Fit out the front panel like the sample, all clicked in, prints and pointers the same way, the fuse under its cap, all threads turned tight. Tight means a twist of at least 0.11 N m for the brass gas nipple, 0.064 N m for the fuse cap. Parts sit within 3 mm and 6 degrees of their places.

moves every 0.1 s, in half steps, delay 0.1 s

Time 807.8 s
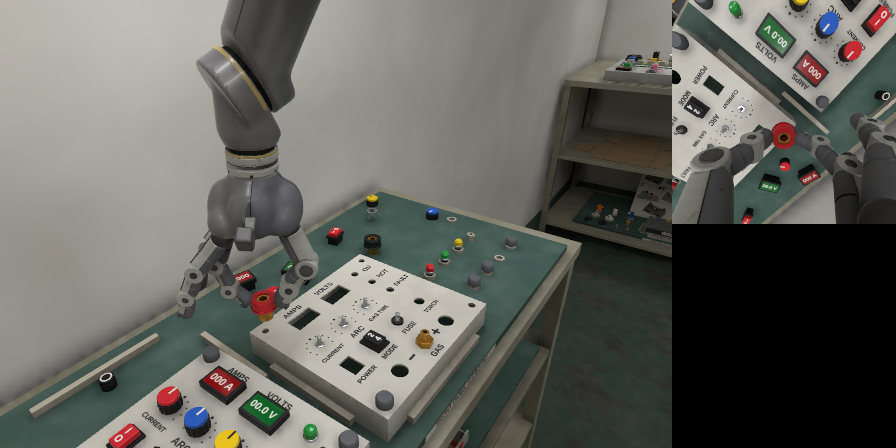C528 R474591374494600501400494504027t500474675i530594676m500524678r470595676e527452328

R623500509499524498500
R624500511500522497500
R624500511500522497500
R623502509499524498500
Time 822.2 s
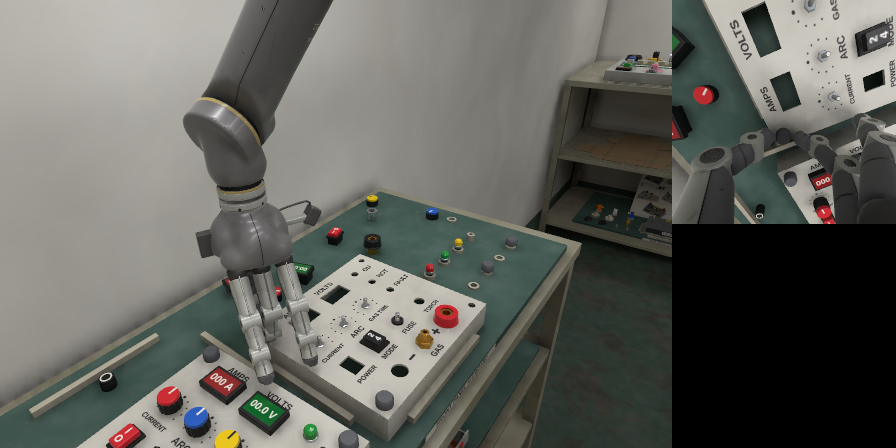C528 R469605377503600493543493410026t500474676i530598675m500523678r470606671e527461359

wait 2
R500500503
hold
Ri500506497r500504497
Rt500499500
Ri500505497
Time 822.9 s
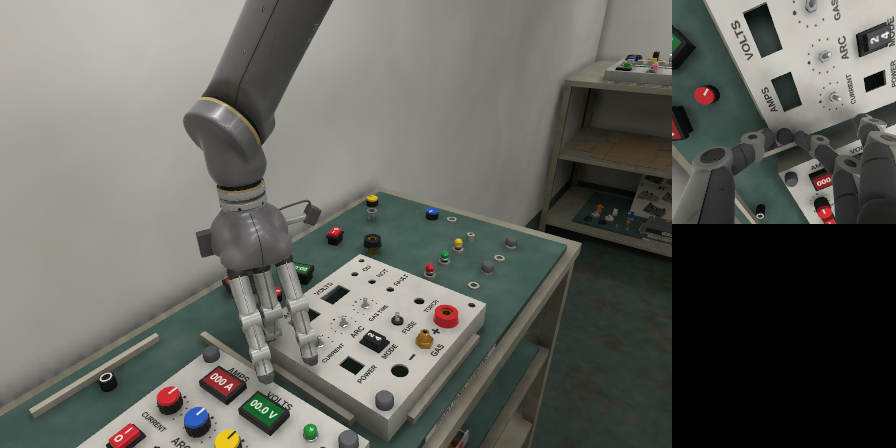C528 R469605378503600493543493410025t500475676i530600674m500524678r470607671e527461359

R500490497503500500500
R500476497507500502500
R502472496t500505500i500520485m500495500r500514488
R503484497
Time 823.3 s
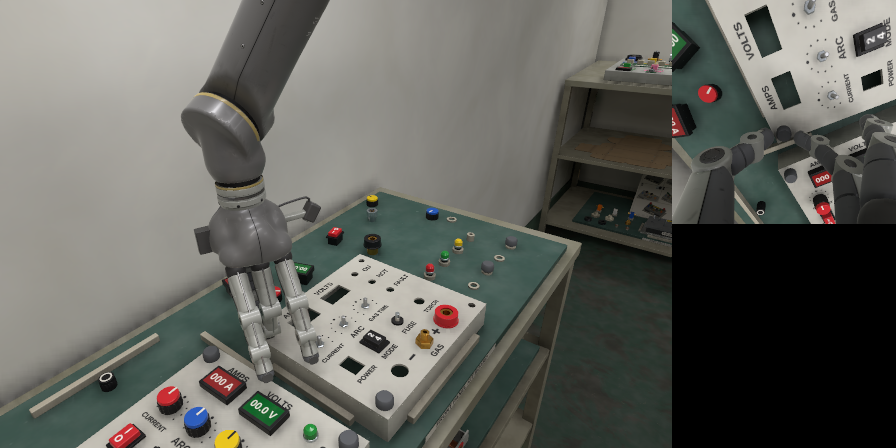C528 R468603377502600496543495410026t500474676i530605672m500524678r470611668e528459357

R500494500m500495500
R498498501500500500500t500505500m500495500
R500496500t500505500m500495500r500502499
R502496499t500505500m500495500
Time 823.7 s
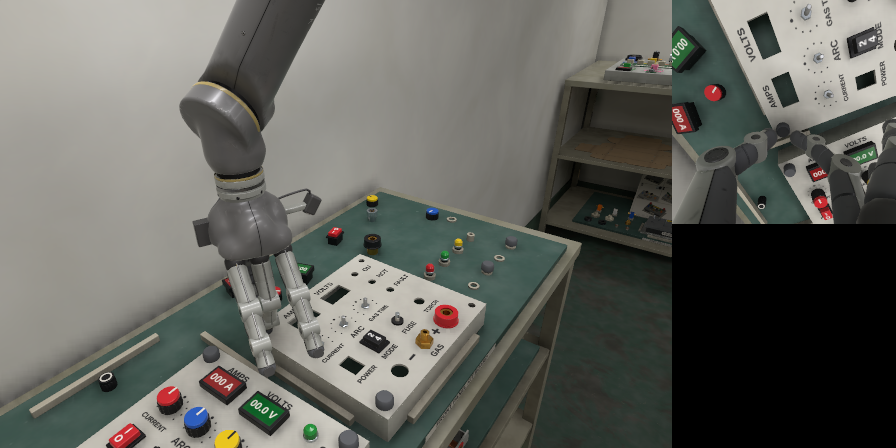C528 R469600377502600497543496410013t500480676i530624657m500517678r470624657e529457356

Rt500505500m500495500
Rt500505500m500495500
R500502500t500505500m500495500
R500504500t500505500m500495500
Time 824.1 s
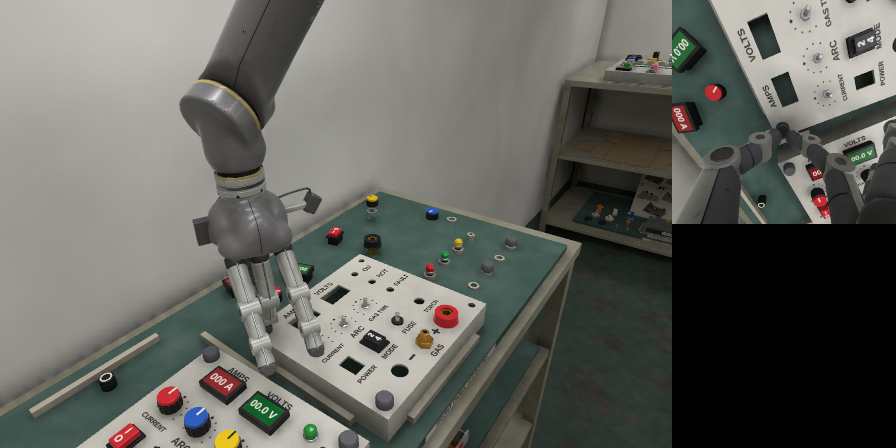C528 R469600377502600497543496410002t500486676i530624657m500511678r470625657e529457356

R500508500t500505500
R500514500t500502499i500499501m500495498r500499501
R500518500t500503499i500495504m500494498r500496503e491512495
R501522502t500503499i500493506m500494498r500495505
